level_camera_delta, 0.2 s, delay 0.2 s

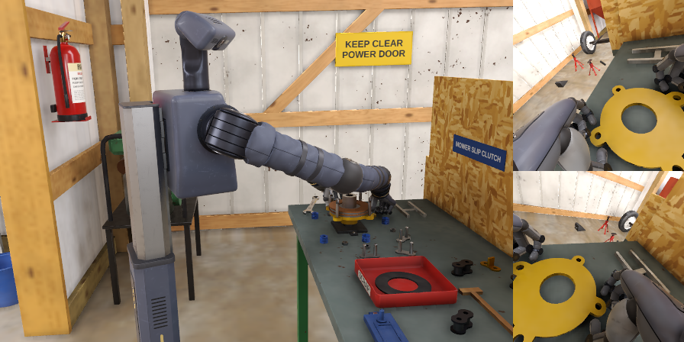R 401 557 1517, -22 96 19, 66 0 75, 25, tips 16 19 106, 16 75 107, 6 43 74, -10 40 66, -21 39 59. L 292 557 1616, 23 95 -20, -67 1 -74, 25, tips 16 -19 106, 17 -74 108, 6 -44 74, -10 -41 65, -21 -39 60. Base. Camera 553, -1 24 97, 100 3 0

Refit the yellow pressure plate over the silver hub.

R500503500500500500483t501511500i501489500m500500500r500500500l500501500 L500501500500500500483t501489500i501512500m500500501r500500500l500500500
